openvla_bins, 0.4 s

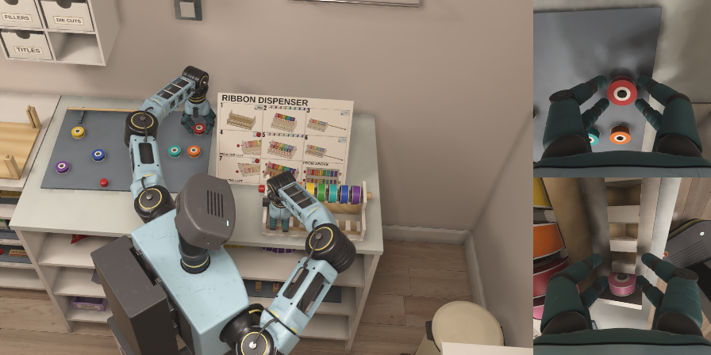R 40 124 1834, -1 46 89, -8 88 -46, 50, tips 19 -33 131, 19 33 131, -19 27 132, -19 -27 132. L -234 -177 2101, -3 64 77, 100 7 -3, 39, tips 19 27 131, 19 -27 131, -19 -27 131, -19 27 131. Base. Camera 1544, 2 -63 -77

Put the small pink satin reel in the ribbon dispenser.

128 128 128 128 128 128 115 128 128 128 128 128 128 128 144 130 128 112 129 128 128 128 128 128 128 88 128 128 128 128 128 128 128 128 128 128 128 128 128 128 128
